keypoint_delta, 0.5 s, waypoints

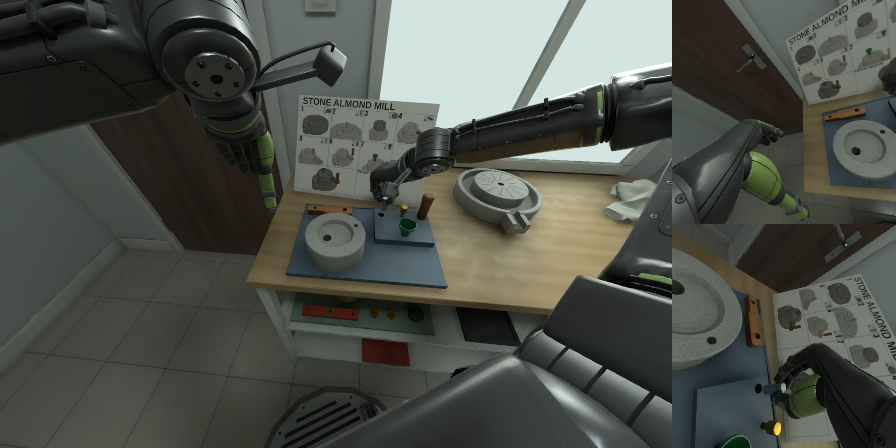R 134 387 481, 19 96 18, -67 -1 74, 8, tips 16 35 124, 24 59 125, 6 58 126, -10 41 57, -22 41 52. L -117 213 306, 0 100 0, 36 0 -93, 96, tips 15 12 123, 21 -106 124, 4 -106 125, -13 -107 122, -28 -104 102. Base. Camera 478, 0 71 70, 100 0 0

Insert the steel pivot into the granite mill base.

R578434527499500492518500485t501514496i499493498m500492496r500502499l500501499 L500500500501500500501500500 B500500500
